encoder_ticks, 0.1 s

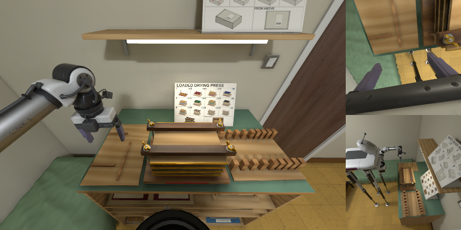R joints -100 105 66 117 -114 -104 154, 544 241 272, 0 0 -100, 6 -100 0, 103. Torso joints 670. Base. Head 0 39. Camera 256 1 613, 78 0 -63, 0 -100 0
912,3238,2799,3374,747,866,3798,103,670,0,0,2048,2048,2491

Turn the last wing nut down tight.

888,3247,2814,3338,760,869,3861,110,671,0,0,2048,2049,2491
